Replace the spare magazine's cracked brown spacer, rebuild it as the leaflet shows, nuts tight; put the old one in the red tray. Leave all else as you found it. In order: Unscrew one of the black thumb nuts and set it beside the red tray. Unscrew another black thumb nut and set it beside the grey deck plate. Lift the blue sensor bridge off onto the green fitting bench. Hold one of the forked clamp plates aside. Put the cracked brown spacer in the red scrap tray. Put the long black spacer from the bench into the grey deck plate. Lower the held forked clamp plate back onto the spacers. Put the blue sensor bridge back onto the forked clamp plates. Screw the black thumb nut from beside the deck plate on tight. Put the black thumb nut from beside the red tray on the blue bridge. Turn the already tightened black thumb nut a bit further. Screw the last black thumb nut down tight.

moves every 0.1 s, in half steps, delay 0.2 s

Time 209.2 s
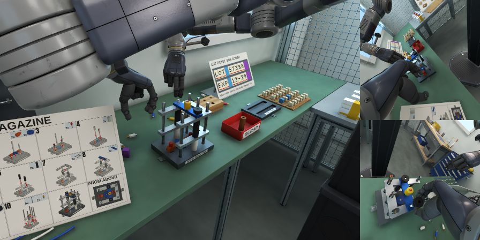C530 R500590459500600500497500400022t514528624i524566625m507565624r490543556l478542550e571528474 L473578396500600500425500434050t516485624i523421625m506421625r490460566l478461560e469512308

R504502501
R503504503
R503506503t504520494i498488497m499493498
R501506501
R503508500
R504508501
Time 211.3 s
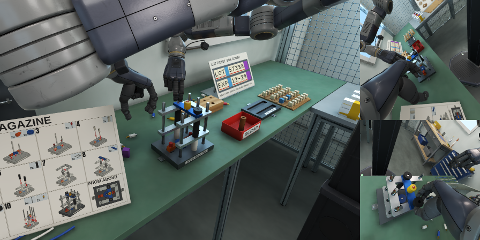C530 R500595460501600500497500400022t514528624i524567626m506565625r490543556l478542550e570529472 L473577396500600500425500434050t516485624i523421625m506421625r490460566l478461560e469512308

R500500497
R501502499
R504506499
R504508499
R504506499
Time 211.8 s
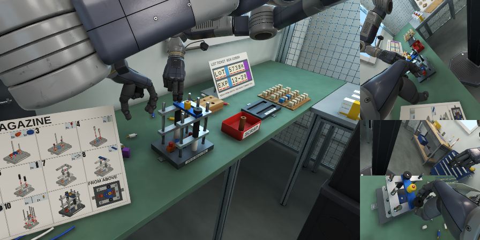C530 R500595460501600500497500400022t515529624i524567626m506565625r490543556l478542550e569529472 L473577396500600500425500434050t516485624i523421625m506421625r490460566l478461560e469512308

R504502499
hold
R503498500
hold
R503498500500504500500t501513496i499491497
R503500500500538500500t500506499i500496499m500498499
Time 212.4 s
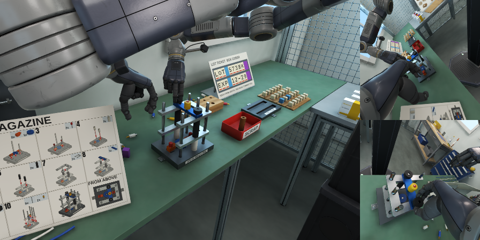C530 R500597460501600500497500400022t515528624i524567626m506565625r490543556l478542550e569530471 L473577396500600500425500434050t516485624i523421625m506421625r490460566l478461560e469512308

R504500501500580500500t500499500i500501500m500501500
R506498500501604501500t501500500i499500500m500501500
R506498500500610500500t501501500i499500500
R504498499500604500500t501501500m500499500
R503498497500598500500m500498500e568542470
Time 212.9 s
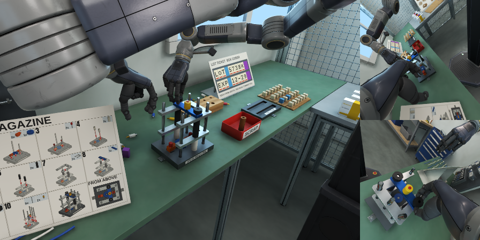C530 R500597460501600501448501414025t514527624i524568626m506566625r490543556l478542550e586539473 L473577396500600500425500434050t516485624i523421625m506421625r490460566l478461560e469512308

R503498497500596500500
R501498496500594500500t501502500i500498500
R501498496500596500500m500498499
R503498497500600500500t502504499i500499500m500498499
R504500496501602499500t503505499
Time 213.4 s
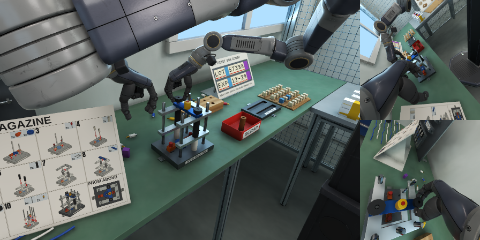C530 R500597460501600500401501483026t513526624i524568626m506566625r490543556l478542550e603552463 L473577396500600500425500434050t516485624i523421625m506421625r490460566l478461560e469512308

R504500496501606499500
R503500497501610499500t503505499e430498485
R503502497500610497500t504506499
R501500499501610496500
R501500499501610496500m500498500
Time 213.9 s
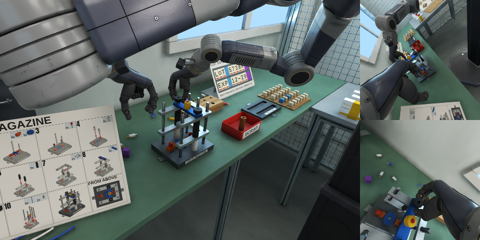C530 R501597460500600499439500579025t513526624i524568626m506565625r490543556l478542550e595559448 L473577396500600500425500434050t516485624i523421625m506421625r490460566l478461560e469512309

R501498499501598499500t503501499i500505500m500504500
R501498499501556499500t504499499i500506500m500507501r500498504l501498502
R503498500500504497500t504498499m500509500l500498505e489490505
R506500500499450499500m501505500r500498507l500499504e541510519
R507500502499410499500t501498500r500500504l500499506
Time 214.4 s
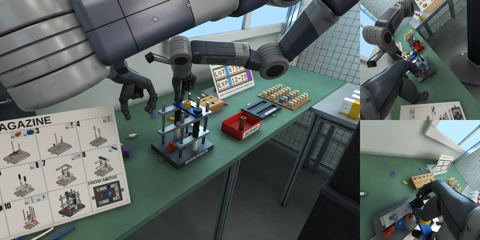C530 R500596459499600501520500598030t515525624i524571626m506568625r490543556l478541551e573553445 L473578396500600500425500434050t516485624i523421625m506421625r490460566l478461560e469512309

R507498499500394500500i500499500r500500503
R504498496500392500500t498498501r500500502l501499504e593524507
R501500496500392500500r500500502
R501498499499392501500r500500502e568504515
R501498499500394503500t499499500r500500502
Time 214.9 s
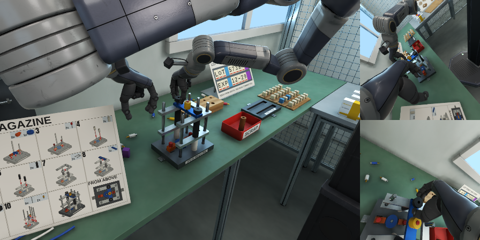C530 R501596459501600500446500584036t517522624i524572626m507573625r490541563l478539558e593558448 L474577396500600500425500434050t516485624i523421625m506421625r490460566l478461560e469512308

R501498501500396503500
R503500500499398501500t499500500r500499501
R504500501497400500500
R504500501497402500500
R503498500499402501500
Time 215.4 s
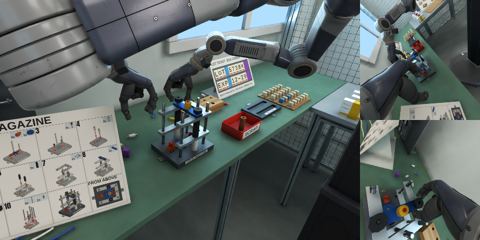C530 R501597459501600501400501500037t515521624i524572626m507573625r490541566l479539559e604554459 L473577396500600500425500434050t516485624i523421625m506421625r490460566l478461560e469512308

R500498500499398501500
R500496500497394500500t500501500i500498500
R500496497497392500500t500505500i500494500m500496501
R500496497499392501500e378434495
R500496497499422501500t500505500m500496501
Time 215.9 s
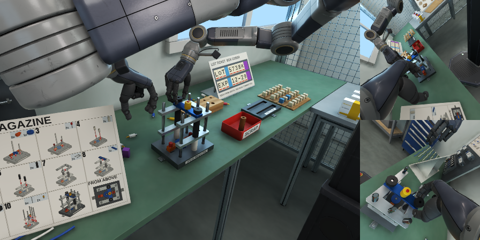C530 R501597460501600501444501417036t515521624i524572626m507573625r490540566l479539559e588539473 L473577396500600500425500434050t516485624i523421625m506421625r490460566l478461560e469512308

R501494499499466501500t500501500i500498500m500499500
R504496499500492500500t501513497i499492498m499494498r500500498l500501499
Rt502523493i498488496m499490496r500500497l500500497
Rl501500497
R504500499500528500500t502519495i499489497r500500497l501501497
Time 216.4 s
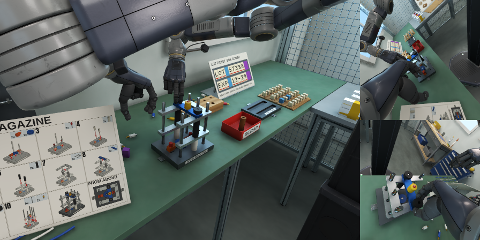C530 R500597459500600500497500400027t515525625i524566626m506568625r490540566l479539559e571530472 L473578396500600500425500434050t516485624i523421625m506421625r490460566l478461560e469512308

R504500499501574499500t502515496i499491498m500495499r500500497l501501497
R506498500501602499500t502512497i499493498m500497499e609552512
R506498500500610500500t503511497m500498499r500500497l500500498
R504500499500606500500t503509498i499494498m500498499l500500498
R504500499500600500500t503506499i500495499m500498500r500501497
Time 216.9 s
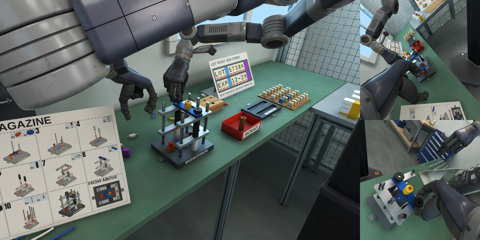C530 R501597459501600501452501412023t514527624i524565626m506566625r490540561l479540555e585537474 L473578396500600500425500434050t516485624i523421625m506421625r490460566l478461560e469512308

R504500499500596500500t503507499i499493499l500501499
R503500497500594500500t504508498m500497499l500501499
R503498497501594501500t504507499i499494499r499501499
R503500500503598500500t504505499i499495499m500498500r499502499e497544433
R503500500501604499500t503503500i499496499m500499500r499501501l500500501
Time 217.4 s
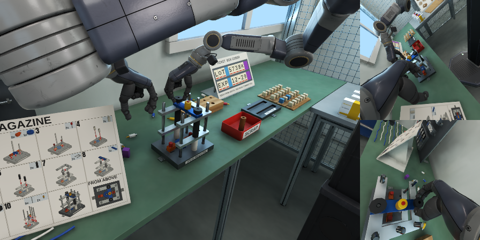C530 R501597459501600499401501489024t514527624i524566626m506567625r491541558l479541552e604551464 L473577396500600500425500434050t516485624i523421625m506421625r490460566l478461560e469512308

R504500499501608499500m501500500r500500502l500500502
R504502499501608499500t502503500r500499503l500499503e434502478
R504502499503610497500t501502499i500496499r500499503l501499503
R504502501501610496500r500499503l501499503
R504502501500610497500i500497499m499500500r500500503
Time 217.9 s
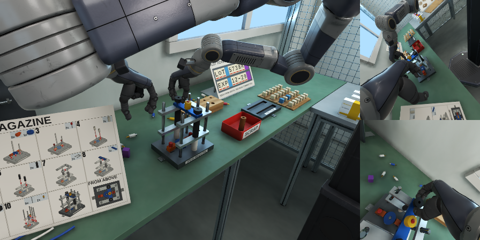C530 R500597459500600499435501576025t515526625i524567626m506567625r490541559l478541554e596558450 L473577396500600500425500434050t516485624i523421625m506421625r490460566l478461560e469512308

R504500499501604499500t501502500
R503500497501564499500t501502500i499500500m500501500r500500499l500500499
R504500499501514499500t501500500i500501500
R504498501500458500500t500498500i500502500m501502500e534508518
R504500501499414501500t500497500i500503500m500503500
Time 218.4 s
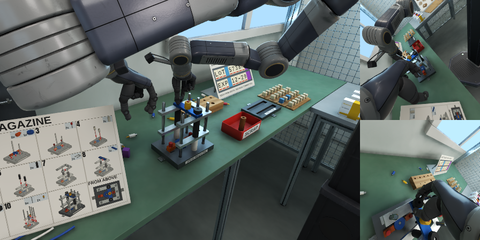C530 R500597459500600500520500598026t514525624i524566626m506567625r490541563l479540557e573552445 L473578396500600500425500434050t516485624i523421625m506421625r490460566l478461560e469512309

R506500500499396501500t500496500i500505500m500505500
R504498499501392501500i500506500m500503500r500500502l500500502e595524511
R501496499501392501500i500504500m500502500
R500496497499392501500i500501500l501499502
R499496499499392504500r500500502l500500502e555490533
